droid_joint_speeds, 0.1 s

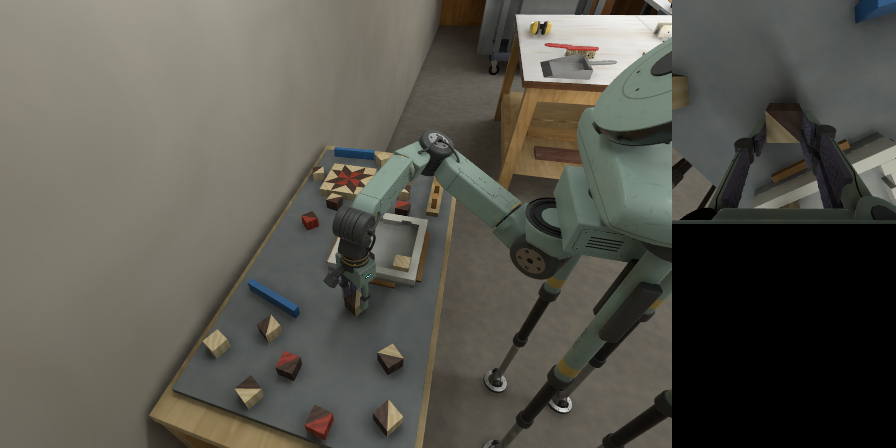R joints 34 110 -81 109 -68 91 19, 637 187 909, 0 0 -100, 85 -53 0, 41. Torso joints 585. Base. Camera 473 688 1647, 28 -68 -68, -95 -32 -7

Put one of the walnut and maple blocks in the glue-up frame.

[0.71, 0.06, 0.64, 0.33, 0.33, 0.38, -0.80, 0.73, 0.000, 0.000, 0.000, 0.00]
